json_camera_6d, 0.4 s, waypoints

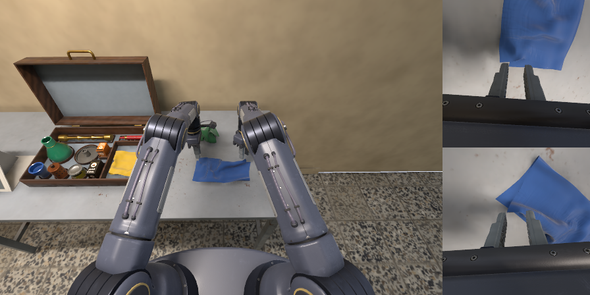R 105 30 910, 1 79 61, -70 44 -56, 28. L -108 29 924, 8 80 60, -2 60 -80, 22. Base. Head 0 52. Camera 800, 0 -62 -79
{"right": {"position": [0.105, 0.030, 0.910], "rotation": [0.712, 0.425, -0.559, -0.702, 0.443, -0.557], "gripper": 0.028}, "left": {"position": [-0.108, 0.029, 0.924], "rotation": [0.996, -0.052, -0.070, -0.024, 0.604, -0.796], "gripper": 0.022}, "base": [0.000, 0.000, 0.000], "head": [0.000, 0.901]}

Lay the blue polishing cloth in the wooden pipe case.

{"right": {"position": [0.114, 0.029, 0.886], "rotation": [0.874, 0.294, -0.387, -0.485, 0.589, -0.647], "gripper": 0.036}, "left": {"position": [-0.105, 0.008, 0.907], "rotation": [0.979, 0.077, -0.191, -0.197, 0.615, -0.764], "gripper": 0.035}, "base": [0.000, 0.000, 0.000], "head": [0.000, 0.901]}
